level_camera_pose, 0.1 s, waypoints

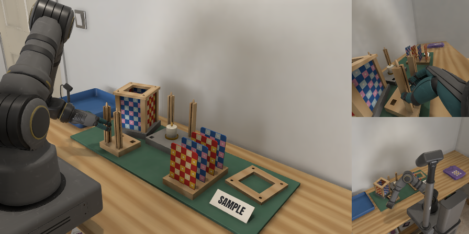R -221 461 945, 53 58 62, 76 0 -65, 13, tips 13 26 104, 18 52 106, 3 53 105. Base. Camera 559, 1 41 91, 100 -3 0
R445615486553558562576500435013t500500500i500500500m500500500 B500500500

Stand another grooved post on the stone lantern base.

R445615486553557563577500436001t501512496i499491497m500497499 B501501500
